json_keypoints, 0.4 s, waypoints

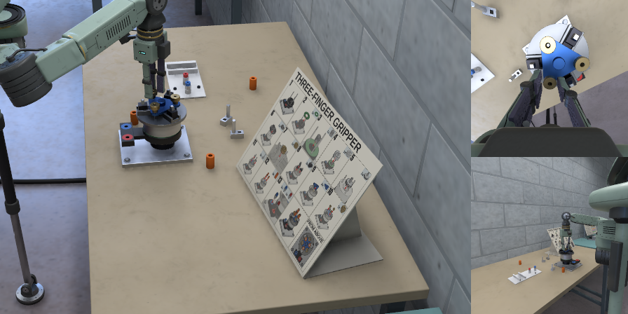R 610 -35 160, 0 0 -100, -31 -95 0, 28. Base. Camera 923 -1683 1139, -5 81 -58, 100 8 3
{"arm": {"points": [610.3, -35.3, 280.5, 617.8, -12.4, 160.5, 602.8, -58.1, 160.5]}, "base": [0.0, 0.0, 0.000]}

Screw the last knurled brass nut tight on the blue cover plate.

{"arm": {"points": [610.4, -35.1, 279.8, 600.6, -20.6, 159.8, 620.1, -49.8, 159.8]}, "base": [-0.3, 0.0, 0.000]}
